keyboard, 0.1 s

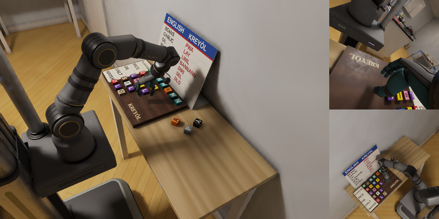R -84 679 806, 0 100 0, -100 0 5, 36, tips 12 15 104, 18 64 106, 3 64 105. Base. Camera 755, 0 69 72, 100 0 0

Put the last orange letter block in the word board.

> d18 s15 e3
